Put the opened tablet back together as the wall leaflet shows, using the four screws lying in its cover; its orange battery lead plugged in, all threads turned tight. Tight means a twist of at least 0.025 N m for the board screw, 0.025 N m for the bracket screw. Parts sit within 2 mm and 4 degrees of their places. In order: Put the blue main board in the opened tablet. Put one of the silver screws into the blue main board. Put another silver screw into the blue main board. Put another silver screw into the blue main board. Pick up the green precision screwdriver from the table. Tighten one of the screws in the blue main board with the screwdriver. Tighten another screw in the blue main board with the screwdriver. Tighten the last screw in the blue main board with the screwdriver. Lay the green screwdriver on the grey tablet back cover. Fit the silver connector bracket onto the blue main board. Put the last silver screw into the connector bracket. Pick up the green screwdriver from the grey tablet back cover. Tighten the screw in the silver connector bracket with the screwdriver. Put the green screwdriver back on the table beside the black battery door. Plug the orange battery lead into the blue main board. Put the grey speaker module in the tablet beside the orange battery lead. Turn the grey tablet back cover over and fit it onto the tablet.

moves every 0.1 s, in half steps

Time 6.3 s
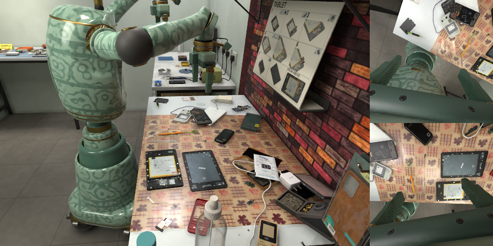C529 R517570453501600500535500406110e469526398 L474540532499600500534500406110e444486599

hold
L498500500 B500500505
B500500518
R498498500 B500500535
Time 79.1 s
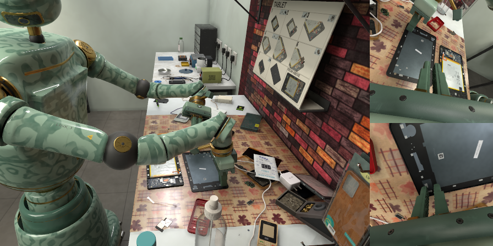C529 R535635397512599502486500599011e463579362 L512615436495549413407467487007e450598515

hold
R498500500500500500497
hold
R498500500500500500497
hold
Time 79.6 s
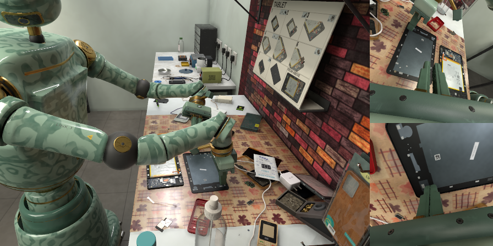C529 R534635397512599502486500599000e463579362 L512615436495549413407467487007e450598515

hold
hold
hold
hold
R495462505505510505500 L503496491500506490517
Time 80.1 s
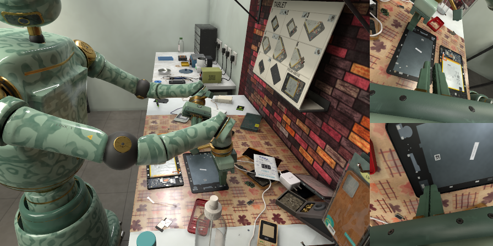C529 R534635397512599502487500599001e463579362 L512615436495549413406467488009e450598515

R488430512510520511500 L506492485501512480500
R483430519519536519500 L507490483502514475500
R478454524527550528500 L507490483502512475500
R476466528530558534500 L507490483500512478500
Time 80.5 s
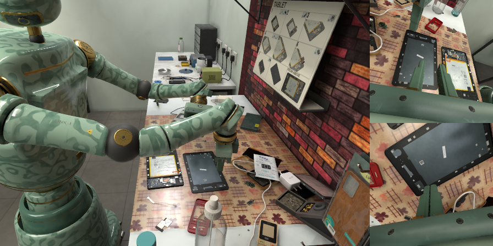C529 R531623402498599516517485597001e465574363 L514613432495550414401484497024e452597511

R477470530530560534500 L505490481500512478500
R475470530529558532500 L503492481501508484500
R474472529529558532500 L503494481500506490500
R474472529530558534500 L501496482501504492500
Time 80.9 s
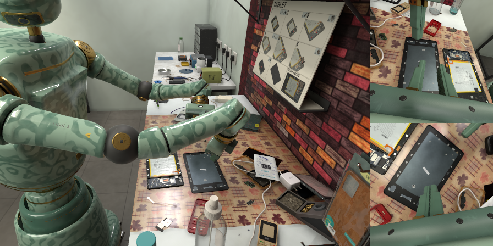C529 R526617408487591540560475576001e465574361 L515612428495551414400495503024e454597508

R475472530532558533500e489532457 L501496482501504492500
R474472529529558532500 L499496482501504494500
R474472529530560534500 L501496484499502494500
R474472529532560533500 L500498486
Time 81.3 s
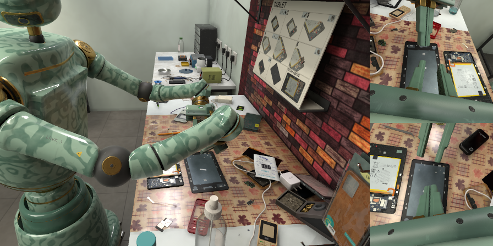C529 R521610414490576564591481537001e462582352 L515611425496551414400500505024e455597506

R474472529531558531500 L498498490500500498500
R474472529531556531500 L498498490
R476474528529554532500 L498498490
R484484517520534521500 L498498490
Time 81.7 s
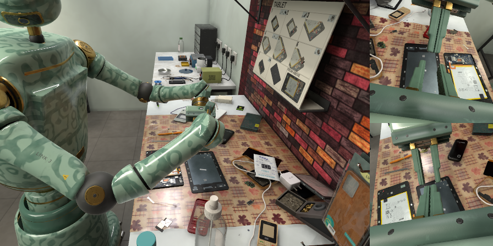C529 R516605419503560580600499497001e454594343 L515611422496551414400500505024e456598504

L498498490
hold
hold
hold
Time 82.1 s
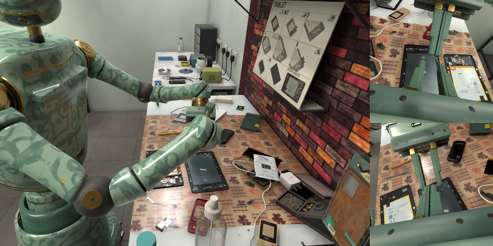C529 R516605419504558581600500495001e452595342 L515611421496551414400500505024e456598503

L497492494500500500488
L496488490
L498490488
L500496488
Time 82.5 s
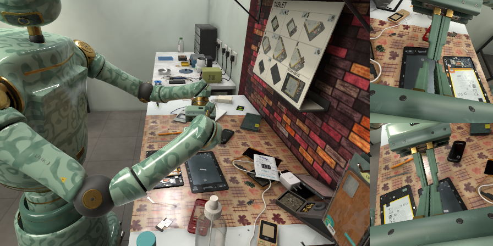C529 R516605419504558581600500495001e452595342 L515609420496551414400500505012e456597503

L500498490
L499498494
hold
L498498498
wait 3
L498498500
hold
hold
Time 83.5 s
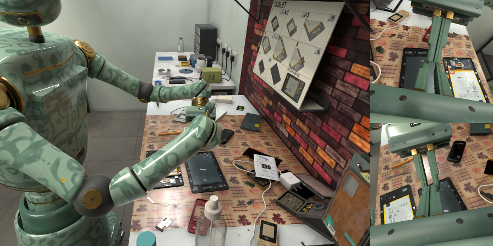C529 R516605419504558581600500495001e452595342 L515609419496551414400500505012e457597502

L500498500500500500494
hold
hold
hold
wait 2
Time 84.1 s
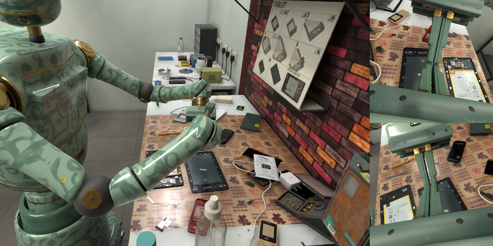C529 R516605419504558581600500495001e452595342 L515609419496551414400500505003e457597502

L498498500500500500497
hold
hold
L498500498500500500506
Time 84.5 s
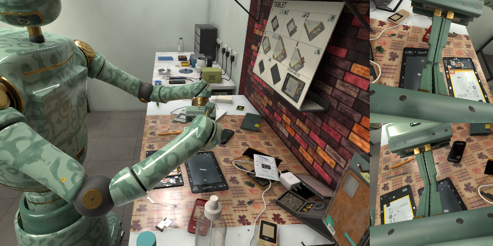C529 R516605419504558581600500495001e452595342 L515609419496552414400500505002e457597502

hold
hold
R500498502 L498498500
hold
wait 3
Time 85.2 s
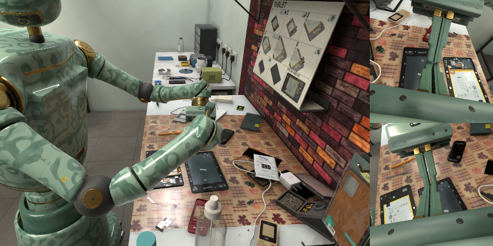C529 R516605420504559581600500495001e453595342 L515609419496552414400500505002e457597502

R500498500500502500511
hold
R498500500
hold
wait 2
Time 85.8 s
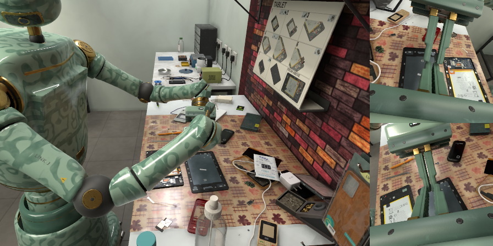C529 R516605420504559581600500495011e452595342 L515609419496552414400500505002e457597502

R483506472490512502500 L482510503504484528500
R467514445479524506500 L466520505509468557500
R453528433473534508500 L453518496515458577500
R447540438469538511500 L448512482516454587500
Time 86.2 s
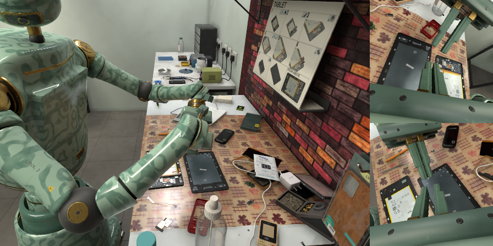C529 R510608411514568572598502479011e447597332 L509612419493555417407467485002e455597506

R446548440468540513500 L447512476517450590500e504490510
R444550440466540514500 L449510474517450590500
R444552440465540512500 L449508474517450590500
R450554443467540511500 L451506472515450591500
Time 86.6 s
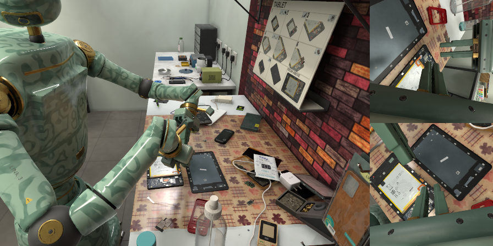C529 R499619398525584548587502451011e440596320 L498615413485559420456424452002e457594508

R471566470479526507500 L453506471515450591500
R493574497e480534515 L455506473517450590500
R501558508 L457508473517450590500
R501528504 L459508472516450589500
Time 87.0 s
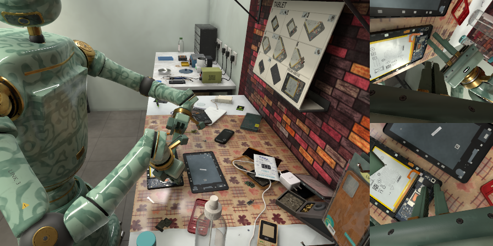C529 R496632395527589537581500441011e436601321 L489617407475555420529426439002e458592508

R500512500 L459508470517450590500
R498508500 L459510472515450591500
L463512474514450589500
L468518475516452585500
